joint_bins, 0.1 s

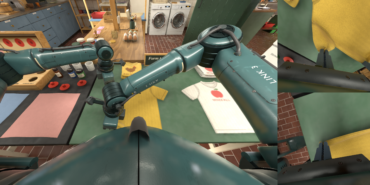R joints 98 -2 -108 111 -95 57 25, 272 123 44, 0 26 -97, 100 -1 0, 3. L joints 90 36 -94 99 86 -94 -4, 464 169 78, -1 16 -99, -92 -39 -5, 4. Torso joints 353. Base. Head 0 50. Camera 106 0 456, 64 0 -77, 0 -100 0

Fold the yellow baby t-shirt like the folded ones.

127 136 127 135 120 122 131 0 130 119 127 123 129 123 124 12 128 128 128 128 128 128
